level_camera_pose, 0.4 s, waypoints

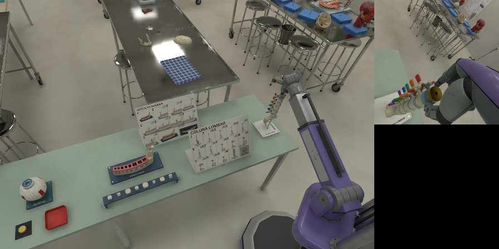R 640 1030 1135, 0 100 -1, 52 1 86, 17, tips 16 22 122, 15 75 123, 7 33 76, -8 29 70, -17 30 59. Base. Camera 1390, 2 76 65, 100 -3 0
R660757534500600499552501586017t500500500i500500500m500500500r500500500l500500500 B500500500

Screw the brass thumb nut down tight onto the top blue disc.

R660757534500600500467500594018t499499500m499501507r499501507l499501509
